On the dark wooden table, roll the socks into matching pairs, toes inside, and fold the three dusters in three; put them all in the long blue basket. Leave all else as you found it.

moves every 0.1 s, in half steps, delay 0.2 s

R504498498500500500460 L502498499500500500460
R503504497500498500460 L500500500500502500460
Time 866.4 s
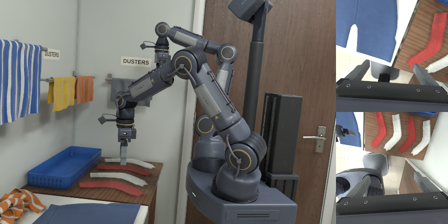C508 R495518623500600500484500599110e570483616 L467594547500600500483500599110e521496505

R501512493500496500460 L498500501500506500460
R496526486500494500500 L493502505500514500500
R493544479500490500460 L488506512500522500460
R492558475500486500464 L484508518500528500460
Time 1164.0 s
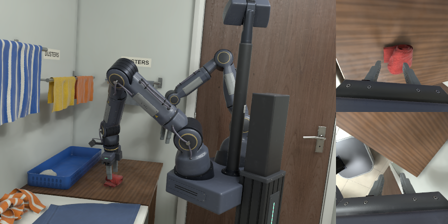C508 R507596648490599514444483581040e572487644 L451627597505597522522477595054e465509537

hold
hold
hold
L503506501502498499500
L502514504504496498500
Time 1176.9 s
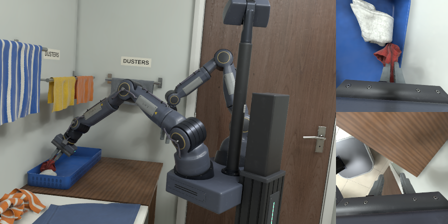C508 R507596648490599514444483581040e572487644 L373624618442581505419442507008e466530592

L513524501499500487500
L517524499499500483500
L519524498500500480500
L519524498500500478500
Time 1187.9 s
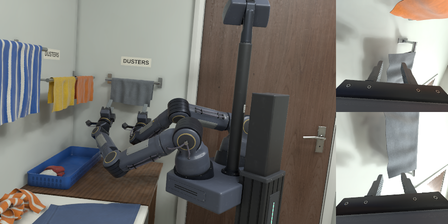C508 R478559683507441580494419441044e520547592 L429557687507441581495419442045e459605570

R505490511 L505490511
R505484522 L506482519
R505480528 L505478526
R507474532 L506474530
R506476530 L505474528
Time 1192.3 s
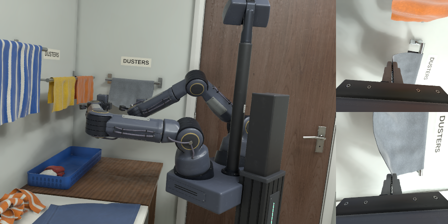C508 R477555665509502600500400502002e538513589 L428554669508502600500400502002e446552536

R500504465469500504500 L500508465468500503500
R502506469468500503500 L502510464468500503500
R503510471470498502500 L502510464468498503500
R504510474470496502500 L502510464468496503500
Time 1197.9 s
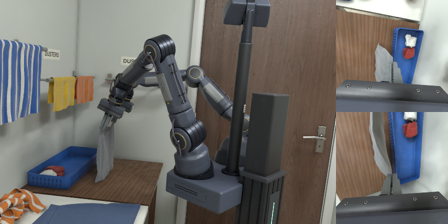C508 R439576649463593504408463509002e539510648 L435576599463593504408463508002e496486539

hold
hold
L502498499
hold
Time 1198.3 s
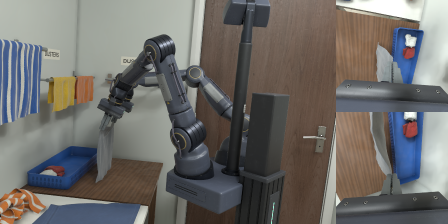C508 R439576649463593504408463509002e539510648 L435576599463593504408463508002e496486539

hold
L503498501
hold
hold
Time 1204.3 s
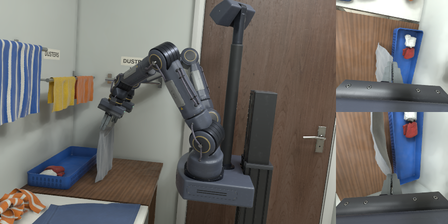C508 R440576649463593504408462508002e530487664 L435576599463593503408462509002e500493539

R511498511 L506498508 B501499508
R508498509500502500500 L504500509502502499500 B501499506
R507498506500502500500 L503500507 B501499505
R505498502 L503498503500502500500
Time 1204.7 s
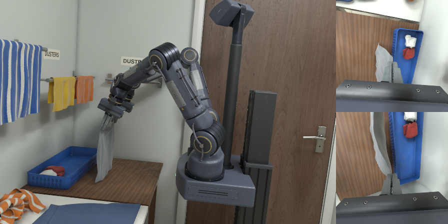C508 R440576649463593503408463508002e530487665 L435576599463593503408463508002e501493539

R504498500 B501500502
L503498501
hold
hold
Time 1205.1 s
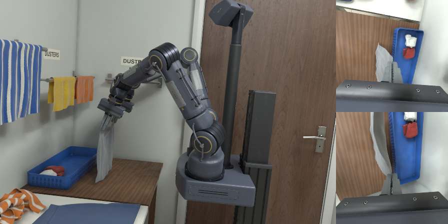C508 R440576649463593503408463508002e530487665 L435576599463593503408463508002e501493539

hold
hold
R502498499
L502498499
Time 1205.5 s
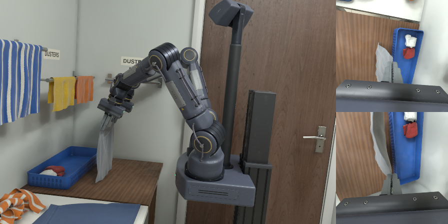C508 R440576649463593503408463508002e530487665 L435576599463593503408463508002e501493539

Re503510501 Le502508499
R502496499e507516501 Le504516498
Re509522501 L502496499e505522496
Re510526502 Le507526495
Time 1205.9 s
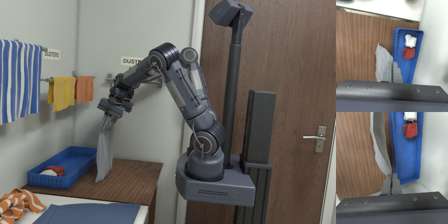C508 R440576649463593503408463508002e530488665 L435576599463593503408463508002e501495538

Re512532502 Le507530497
Re512536502 Le509534496
Re512540502 Le509536496
Re512540502 Le509538496
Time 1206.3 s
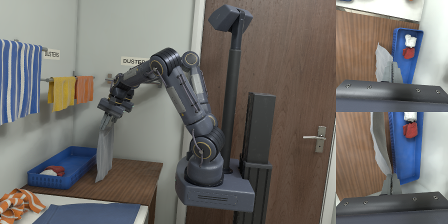C508 R439576649463593503408463508002e533494665 L435576599463593503407463508002e503501537

Re511542500 Le508540499
Re509544501 Le508542499
Re507542501 Le506540499
Re506542499 Le506540499
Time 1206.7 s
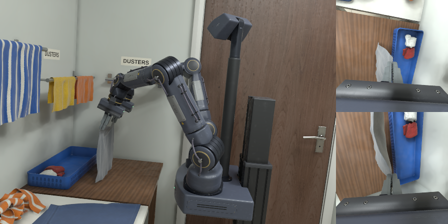C508 R440576649463593503408463508002e536503665 L435576599463593503407463508002e505508537

Re506538499 Le504538500
R502500499e504534498 L502500499e503534501
Re502530499 Le503528501
Re500524500 L502500499e501524502
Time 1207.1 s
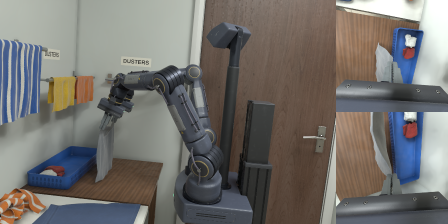C508 R440576649463593503408463508002e537509666 L435576599463593503408463508002e506514537

Le501518502
L502500499
hold
hold
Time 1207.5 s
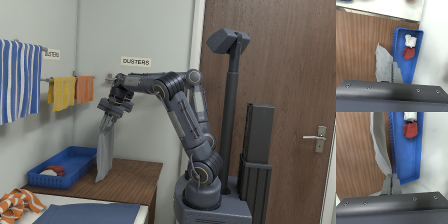C508 R439576649463593503408463508002e538514666 L435576599463593503408463508002e507519537

hold
R497502499499500498500 L497500497499500498500
R490502498500500496500 L489502494500500496500
R477502497500500489500 L475502491500500489500
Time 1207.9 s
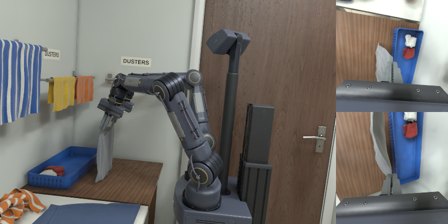C508 R439576649463593503407463509002e537514665 L435576599463593503407463509002e506520537

R466502497498500486500 L465504489500500485500
R459506496499500483500 L460504489499500483500
R459506496499498483500 L460506489500500485500
R470510495499498487500 L469510489499500487500
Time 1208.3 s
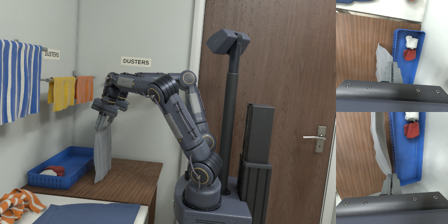C508 R433577649472596502404472509002e526517663 L428577597472596503404472509002e499524540

R484514498499500492500 L483516490499498492500
R499522498500500496500 L498522494498498496500
R510526498 L509526496499500498500
R521530498 L521530498
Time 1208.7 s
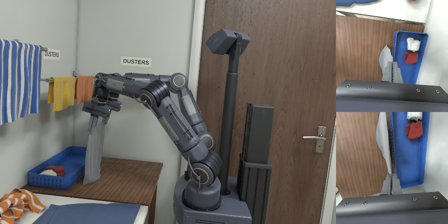C508 R428579649479598502403479509002e519520661 L423579596479598502403479508002e495527543

R525528498499500498500 L527528497501500497500
R532528497 L532528497
R533530497500500496500 L533530497
R535528496 L533530497499500498500
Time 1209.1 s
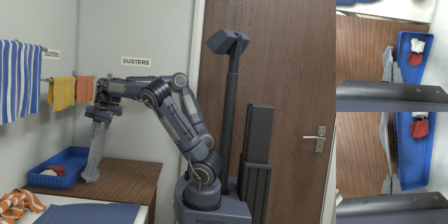C508 R433586648480598501402480508002e521519662 L428586596480598502402480509002e496526540

R533528497 L533528497500500496500
R533528497499500498500 L533528497e505500487
R533528497498500496500 L535528496500500496500e505500487
R535530496500500496500 L535530496e506498489
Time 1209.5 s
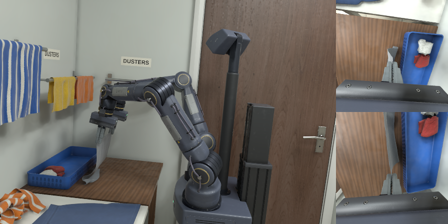C508 R439593648482598502402481508002e525518663 L434592595482598502402482509002e499525537

R533528497 L533528497
R536530498501500497500 L533528497499500498500
R533528497 L533528497498500496500
R533528497498500496500 L534530498
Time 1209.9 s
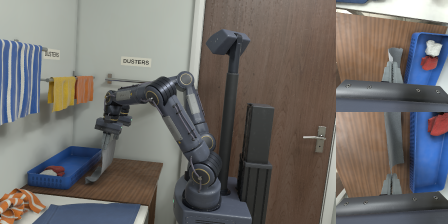C508 R445598647483599502402483509002e527517664 L440598594483599502402483509002e500524535

R533528497 L533528497501500497500
R534530498500500496500 L535528496501500497500
R534530498 L535528496
R533528497 L533530497498500496500
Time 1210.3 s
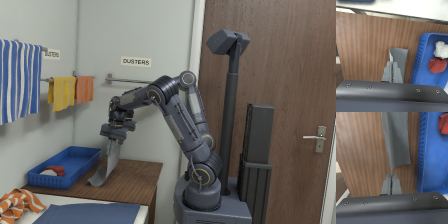C508 R452605646486599501401486509002e531517665 L448605594485599501401485509002e502523534

R535528496499500498500 L533530497
R535528496498500496500 L533530497500500496500
R533530497500500496500 L533528497
R533530497 L533528497501500497500
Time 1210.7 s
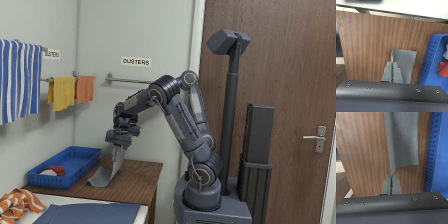C508 R459611646487599501401487509002e533516666 L454611593487599501401487509002e503522534

R533528497499500498500 L533528497499500498500
R536528498499500498500 L533528497498500496500
R534528498500500496500 L535528496
R532528497 L533528497501500497500
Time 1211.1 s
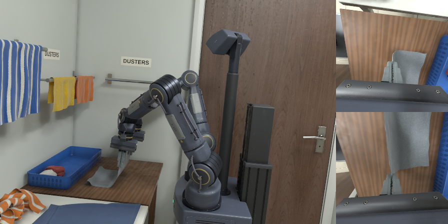C508 R466617645489599501401489509002e534516666 L461617593489599501401489509002e504522534

R529526496 L532526497501500497500
R523518497499500498500 L523518497
R516510497 L514512498e493504499
R508504499
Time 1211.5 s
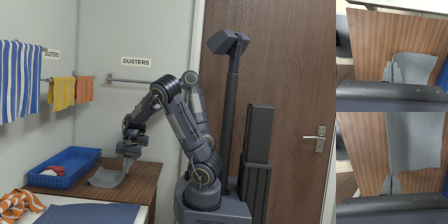C508 R471623645491600501401491509002e534516666 L466623592491600501401491509002e504522534

hold
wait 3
R501498497
L503500497
hold
